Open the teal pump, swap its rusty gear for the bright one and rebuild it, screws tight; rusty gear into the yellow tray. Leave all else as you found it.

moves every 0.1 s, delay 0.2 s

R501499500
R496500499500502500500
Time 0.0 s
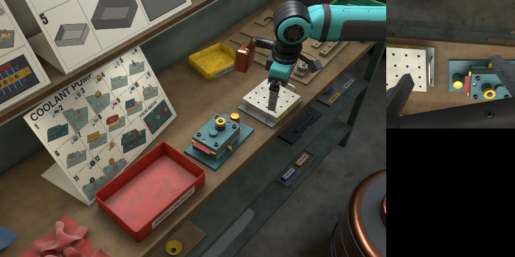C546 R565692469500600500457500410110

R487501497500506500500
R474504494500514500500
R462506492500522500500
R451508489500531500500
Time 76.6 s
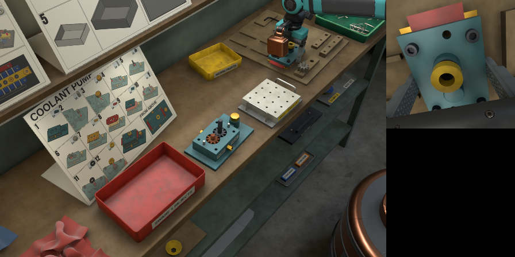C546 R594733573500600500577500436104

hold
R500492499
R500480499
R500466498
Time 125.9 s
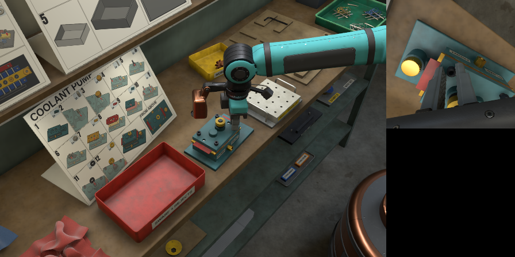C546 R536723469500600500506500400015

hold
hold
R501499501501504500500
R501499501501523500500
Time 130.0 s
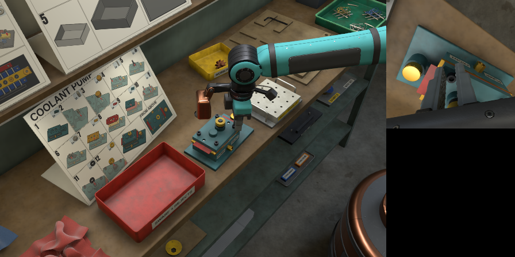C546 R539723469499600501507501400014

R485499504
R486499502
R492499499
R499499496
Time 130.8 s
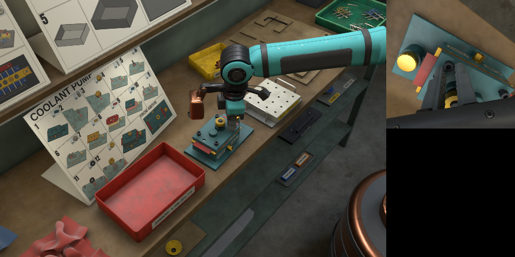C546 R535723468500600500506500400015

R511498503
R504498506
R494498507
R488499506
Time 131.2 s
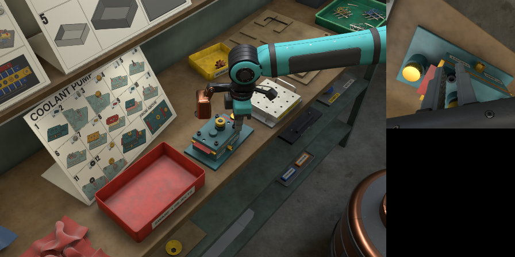C546 R539722469499600500506500400014

R485499504
R485500502
R491499499
R498499496
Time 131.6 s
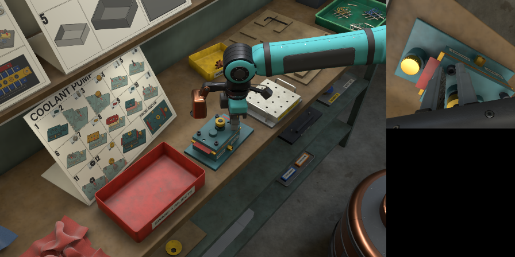C546 R534722469500600500507500400016

R507499495
R512498497
R510498501500500500500
R506498503
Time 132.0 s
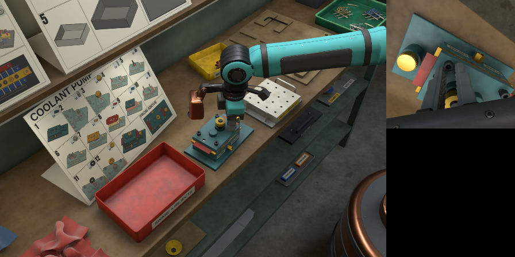C546 R535723468500600500506500400015

R502499503
R501499502500500500485
hold
hold
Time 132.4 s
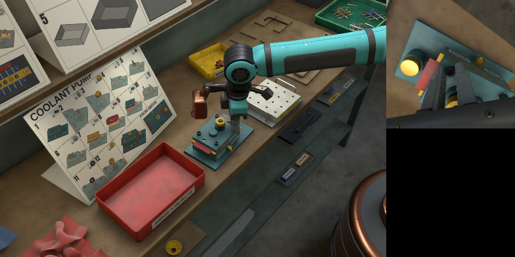C546 R536723468500600500507500400012

R501498501
R501498501500509500500
R501498501500530500500
R501498501500551500500
R501498501500563500500
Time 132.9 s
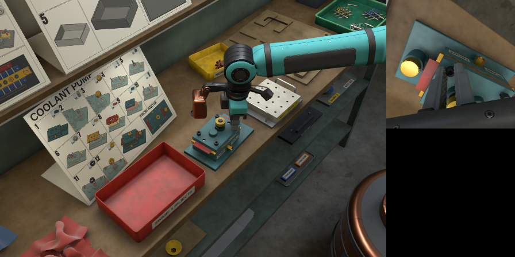C546 R536723468500600500494500400012

R501498501500561500500
R501498501501541500500
R501498501501520500500
hold
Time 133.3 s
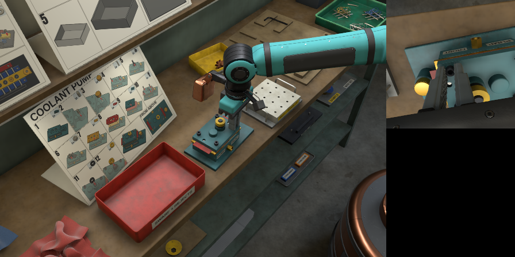C546 R536723469500600500431500428012

hold
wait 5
R502498501500500500514
R502498501500500500509
hold
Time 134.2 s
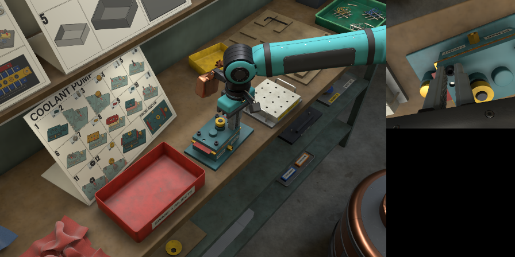C546 R536723469500600500428500431012

R501498500
R501496500
R501488500500502501500
R501480501500505501500
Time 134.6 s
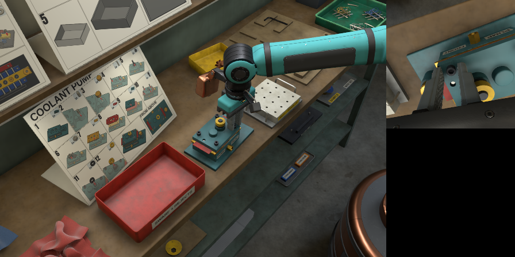C546 R536722469500600500428500431021

R498474503500512500500
R493474507500518500500
R484481513500524500500
R478490519500528500500
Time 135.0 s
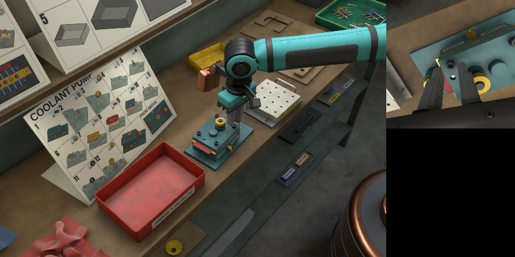C546 R535716469500600500422500438021

R475498521500528500500
R476504520500526500500
R483510514500519500500
R490513510500513500500
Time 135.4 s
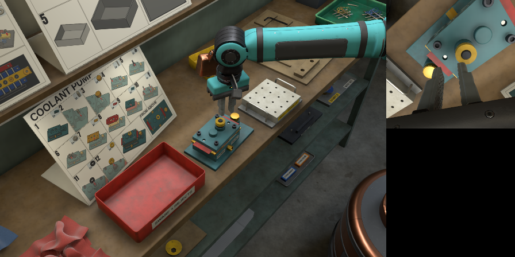C546 R527713475500600500406500467021

R497510505
R500504502
hold
hold
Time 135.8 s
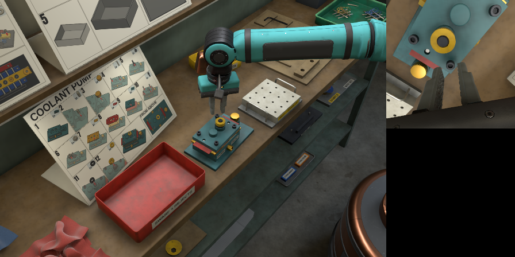C546 R523717479500600500402500482021

R501503500
R501506500
R501509500
R501509500
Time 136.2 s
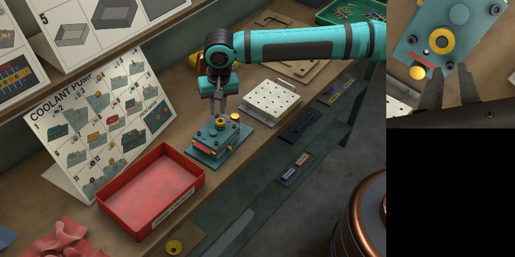C546 R523719479500600500402500482021

R502509500
R501508500
R499504500
R497501499500500500494
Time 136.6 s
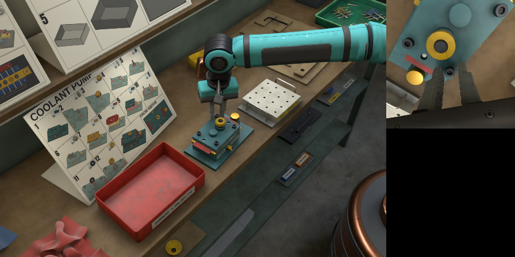C546 R523722478500600500402500482021

R498499494
R500499490
R503499490
R505499495
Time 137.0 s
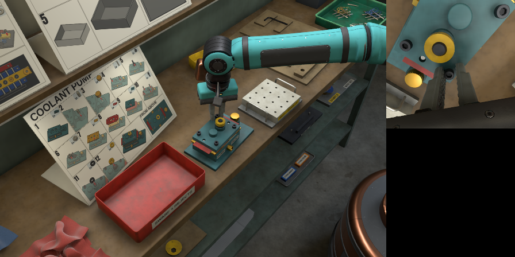C546 R523723477501600501402501482016

R505498504
R505498512
R503497516
R501498517
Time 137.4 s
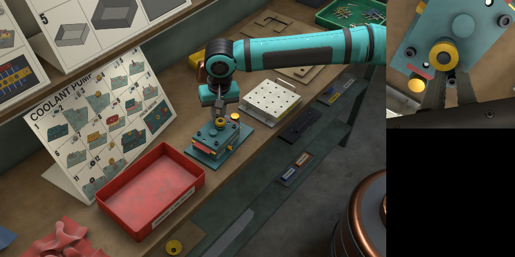C546 R524723477500600500402500481016

R498498512
R496498505
R496498495
R497498488
